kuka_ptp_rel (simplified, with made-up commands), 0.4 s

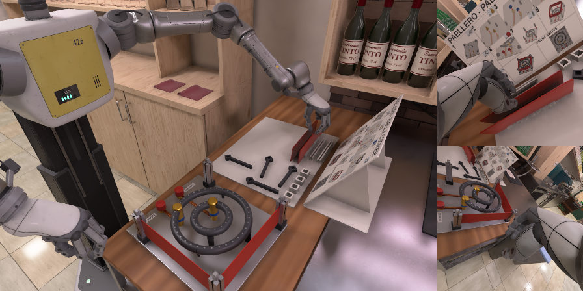R joints 41 97 -63 141 51 -37 43, 487 -321 221, 0 0 -100, 85 53 0, 32, tips 15 27 134, 26 76 135, 7 75 135, -11 43 71. L joints 69 69 -100 75 85 -19 24, 744 514 101, 0 0 -100, -99 12 0, 14, tips 16 -36 134, 26 -65 135, 7 -65 135, -11 -44 71. Torso joints 865. Base. Camera 895 -445 676, -43 69 -58, 86 50 -5

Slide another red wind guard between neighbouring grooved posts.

R: GRIP(32.9)
L: PTP_REL {A1 -1.60, A2 -1.97, A3 0.59, A4 -2.71, A5 1.20, A6 0.85, A7 -1.75}
L: GRIP(14.0)
